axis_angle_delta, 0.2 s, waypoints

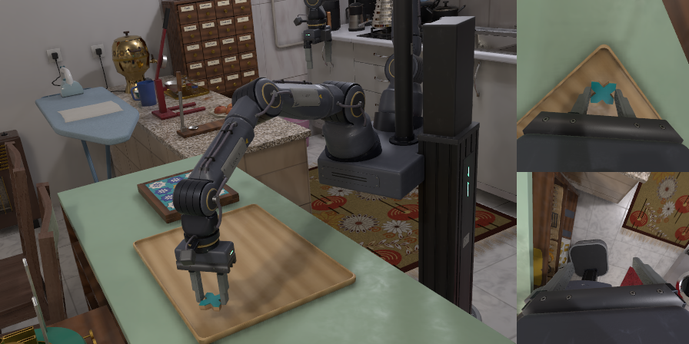R 396 -202 317, 0 0 -100, 0 -100 0, 110. L 2 815 58, 0 0 -100, 92 39 0, 44. Base. Camera -732 1443 694, 62 -69 -36, -77 -63 -11

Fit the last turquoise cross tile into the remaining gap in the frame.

right position: 0.0 0.0 0.0; rotation: 0.97 -0.23 -0.08 0.1
left position: 3.1 -2.2 1.4; rotation: -1.00 -0.02 -0.06 0.1; gripper: 4.0
base: 0.0 0.0 0.0
